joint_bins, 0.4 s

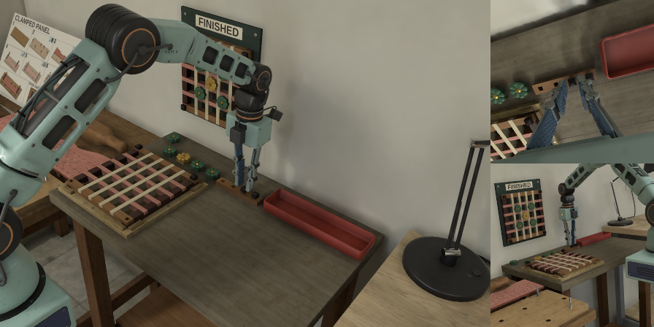R joints 10 44 5 76 -4 60 -3, 619 -69 52, 0 0 -100, -2 -100 0, 23. Torso joints 321. Base. Camera -151 -636 725, 67 50 -55, 62 -78 5

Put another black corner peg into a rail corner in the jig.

128 131 127 129 128 124 129 43 128 128 128 128
